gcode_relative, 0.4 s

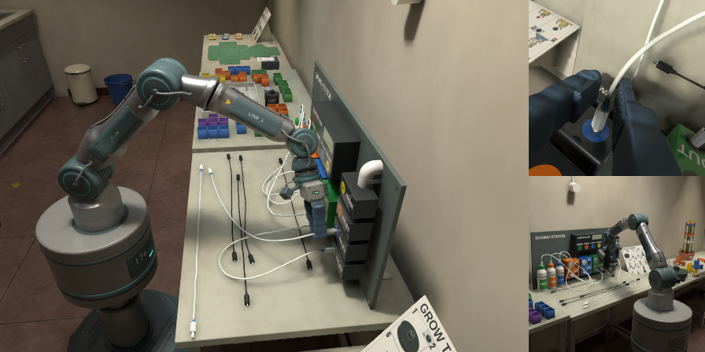R 736 11 150, 31 -35 -89, -40 80 -45, 18. Base. Camera 821 -759 849, -24 79 -56, 96 30 1

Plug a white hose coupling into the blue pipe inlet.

G91 G1 X1.3 Y-4.7 Z1.0 A0.3 B0.0 C0.6 S18.2
